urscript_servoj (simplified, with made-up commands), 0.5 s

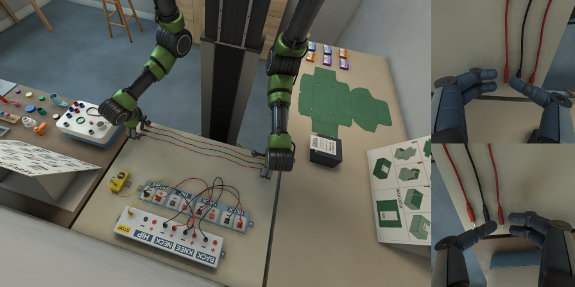R joints 23 -16 90 -15 -111 -23, 243 -317 26, 0 0 -100, 100 -2 0, 17, tips 0 -18 130, 12 17 131, -12 16 131. L joints 13 -17 91 -10 -113 -14, 247 276 24, 0 0 -100, -100 2 0, 18, tips 0 18 130, 12 -17 131, -12 -17 131. Torso joints 808. Base. Camera 664 124 810, -52 -10 -85, -28 96 6
right: servoj([0.3982, -0.2763, 1.5715, -0.2577, -1.9457, -0.3931])
right: rq_move(221)
right: set_thumb([0.000, -0.018, 0.130])
right: set_index([0.012, 0.017, 0.131])
right: set_middle([-0.012, 0.016, 0.131])
left: servoj([0.2197, -0.2972, 1.5806, -0.1697, -1.9649, -0.2481])
left: rq_move(219)
left: set_thumb([0.000, 0.018, 0.130])
left: set_index([0.012, -0.017, 0.131])
left: set_middle([-0.012, -0.017, 0.131])
set_torso([0.808])
set_base([0.000, 0.000, 0.0000])

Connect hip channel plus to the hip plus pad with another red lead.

right: servoj([0.3703, -0.2653, 1.4986, -0.2540, -1.8850, -0.3790])
right: set_middle([-0.012, 0.017, 0.131])
left: servoj([0.2395, -0.2796, 1.5058, -0.1375, -1.9154, -0.1951])
left: rq_move(220)
left: set_thumb([0.000, 0.018, 0.129])
set_base([0.000, 0.000, 0.0001])
